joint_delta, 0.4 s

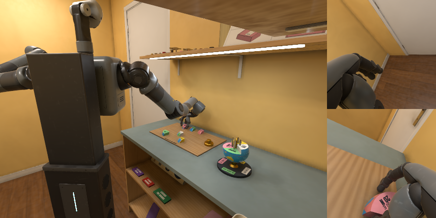R joints 23 35 15 58 64 -72 -52, 587 -471 26, -1 19 -98, 89 45 8, 80, tips 15 20 122, 27 81 125, 6 153 101, -16 86 121. L joints -30 75 55 131 84 -82 23, 417 443 397, 0 -1 -100, -100 -1 0, 96, tips 17 13 122, 29 -106 123, 6 -107 125, -18 -107 121. Torso joints 739. Base. Camera -666 -384 495, 97 7 -25, 6 -100 -1

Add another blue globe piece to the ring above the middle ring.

R434469510610453533604498t501503501i500501500m500500500r500499499 L500501499500500500501500 B500500500
